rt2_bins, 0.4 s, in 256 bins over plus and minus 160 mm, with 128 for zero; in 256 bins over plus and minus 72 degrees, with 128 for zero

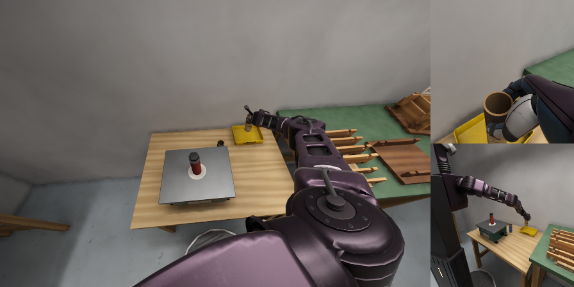R 602 -488 215, 56 13 -82, 23 -97 0, 37, tips 13 16 104, 18 65 105, 3 65 105, -11 59 102, -23 61 92. Base. Head -25 53. Camera 118 -35 815, 54 -25 -80, -42 -91 0

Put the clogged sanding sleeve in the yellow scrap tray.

0 128 128 99 128 128 128 185 128 128 128 128 128 128 128 128 128 128 128 128 128 128 128 128 128 128 128 128
